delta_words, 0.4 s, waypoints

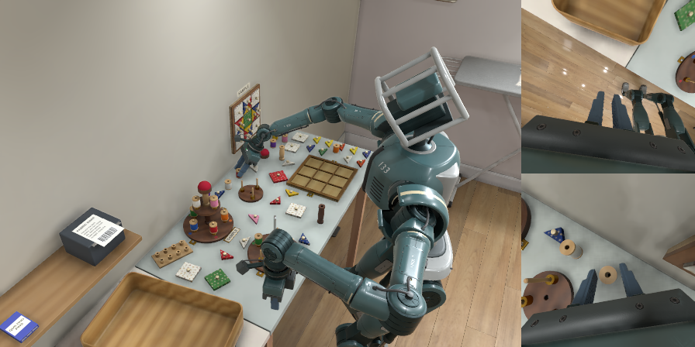R -102 1208 1579, -53 84 -14, -27 0 96, 41. L 33 994 741, 0 100 0, 23 0 97, 15. Base. Camera 1241, 0 61 79, 100 1 0

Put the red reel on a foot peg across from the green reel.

R right 0 tipaway 0 close 40 L away 1 tipaway 0 B500500500
